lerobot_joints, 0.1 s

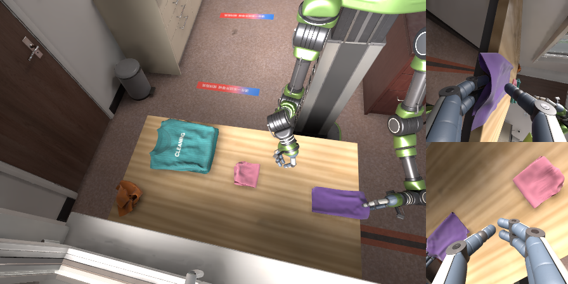R joints 13 5 131 41 -100 127, 506 -239 953, 26 0 -97, -54 -83 -15, 3, tips 0 -11 145, 12 9 146, -12 10 146. L joints 21 17 52 108 -98 70, 586 163 796, 33 -88 -35, 12 -33 94, 26, tips 0 21 146, 12 -22 147, -12 -21 146. Torso joints 569. Base. Camera 943 -348 2022, -41 -20 -89, -22 97 -11
{"right_j1.pos": 13.1, "right_j2.pos": 4.9, "right_j3.pos": 130.9, "right_j4.pos": 40.6, "right_j5.pos": -99.8, "right_j6.pos": 126.9, "right_grip.pos": 2, "right_thumb_x.pos": 0.0, "right_thumb_y.pos": -10.6, "right_thumb_z.pos": 145.2, "right_index_x.pos": 11.5, "right_index_y.pos": 9.5, "right_index_z.pos": 146.3, "right_middle_x.pos": -11.5, "right_middle_y.pos": 9.7, "right_middle_z.pos": 146.4, "left_j1.pos": 20.9, "left_j2.pos": 17.0, "left_j3.pos": 52.5, "left_j4.pos": 108.4, "left_j5.pos": -97.5, "left_j6.pos": 70.4, "left_grip.pos": 20, "left_thumb_x.pos": 0.0, "left_thumb_y.pos": 21.4, "left_thumb_z.pos": 145.6, "left_index_x.pos": 11.5, "left_index_y.pos": -21.7, "left_index_z.pos": 146.8, "left_middle_x.pos": -11.5, "left_middle_y.pos": -21.2, "left_middle_z.pos": 146.5, "t1.pos": 569.0, "forward.pos": 0.0, "left.pos": 0.0, "turn_left.pos": 0.0}

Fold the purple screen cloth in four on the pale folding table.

{"right_j1.pos": 13.1, "right_j2.pos": 4.9, "right_j3.pos": 130.9, "right_j4.pos": 40.6, "right_j5.pos": -99.8, "right_j6.pos": 126.9, "right_grip.pos": 3, "right_thumb_x.pos": 0.0, "right_thumb_y.pos": -10.9, "right_thumb_z.pos": 145.3, "right_index_x.pos": 11.5, "right_index_y.pos": 9.8, "right_index_z.pos": 146.3, "right_middle_x.pos": -11.5, "right_middle_y.pos": 9.5, "right_middle_z.pos": 145.9, "left_j1.pos": 21.1, "left_j2.pos": 17.3, "left_j3.pos": 51.2, "left_j4.pos": 108.2, "left_j5.pos": -97.9, "left_j6.pos": 69.6, "left_grip.pos": 13, "left_thumb_x.pos": 0.0, "left_thumb_y.pos": 16.4, "left_thumb_z.pos": 145.6, "left_index_x.pos": 11.5, "left_index_y.pos": -15.7, "left_index_z.pos": 146.8, "left_middle_x.pos": -11.5, "left_middle_y.pos": -16.2, "left_middle_z.pos": 146.4, "t1.pos": 569.0, "forward.pos": -0.1, "left.pos": 0.2, "turn_left.pos": 0.0}
